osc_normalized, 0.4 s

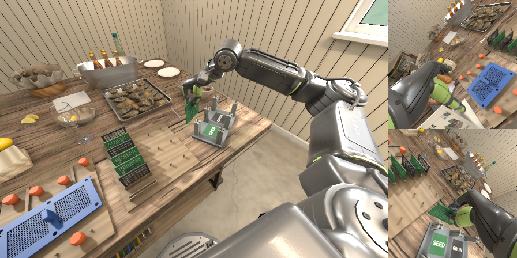R 518 -223 225, 4 1 -100, 85 53 4, 0, tips 15 40 124, 24 53 126, 7 54 125, -10 43 56, -22 42 51. L 353 413 324, 1 -1 -100, -100 0 -1, 96, tips 15 12 123, 21 -106 124, 4 -106 125, -13 -107 122, -28 -104 102. Base. Camera 95 -33 545, 64 -30 -71, -42 -91 0

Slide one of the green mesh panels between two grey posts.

[0.231, -0.385, -0.088, 0.002, -0.003, 0.123, 1.00, 0.000, 0.000, 0.000, 0.000, 0.000, 0.000, 0.000, 0.000, 0.000, 0.000, 0.000, 0.000, 0.000, 0.000, 0.000, 0.000, -0.003, 0.001, 0.000, 0.000, 0.000, -1.00, 0.000, 0.000, 0.000, 0.000, 0.000, 0.000, 0.000, 0.000, 0.000, 0.000, 0.000, 0.000, 0.000, 0.000, 0.000, 0.000, 0.000, 0.000]
